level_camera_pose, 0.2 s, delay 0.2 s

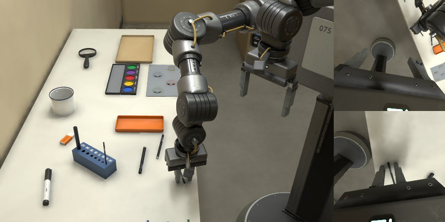R 52 821 799, -3 99 14, -97 0 -24, 26. L 240 521 768, 0 100 0, -70 0 71, 110. Camera 834, 0 58 81, 100 0 0
R513705450497599514403500476026 L560630442500600500430500571110

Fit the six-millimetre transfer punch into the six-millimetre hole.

R513705450497599514403500476000
